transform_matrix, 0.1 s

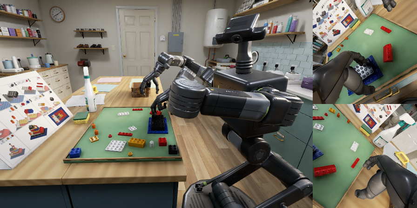R 445 -286 115, -4 -1 -100, 99 10 -4, 70, tips 15 4 124, 24 89 125, 6 90 125, -10 40 66, -21 39 60. L 391 -86 64, -2 0 -100, -99 12 2, 71, tips 15 -3 124, 24 -89 125, 6 -89 125, -10 -41 60, -22 -40 54. Base. Camera 513 646 392, -11 -93 -35, -99 11 1
right matrix: -0.100 0.994 -0.042 0.445 0.995 0.100 -0.006 -0.286 -0.002 -0.042 -0.999 0.115; gripper: 0.070; thumb: 0.015 0.004 0.124; index: 0.024 0.089 0.125; middle: 0.006 0.090 0.125; ring: -0.010 0.040 0.066; little: -0.021 0.039 0.060
left matrix: -0.122 -0.992 -0.019 0.391 -0.992 0.122 -0.001 -0.086 0.003 0.019 -1.000 0.064; gripper: 0.071; thumb: 0.015 -0.003 0.124; index: 0.024 -0.089 0.125; middle: 0.006 -0.089 0.125; ring: -0.010 -0.041 0.060; little: -0.022 -0.040 0.054
base: 0.000 0.000 0.000

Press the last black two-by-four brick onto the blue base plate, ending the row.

right matrix: -0.100 0.994 -0.042 0.445 0.995 0.100 -0.006 -0.286 -0.002 -0.043 -0.999 0.115; ring: -0.010 0.040 0.065
left matrix: -0.122 -0.992 -0.035 0.380 -0.993 0.122 0.003 -0.085 0.002 0.035 -0.999 0.057; gripper: 0.070; thumb: 0.015 -0.004 0.125; ring: -0.010 -0.041 0.066; little: -0.021 -0.039 0.058
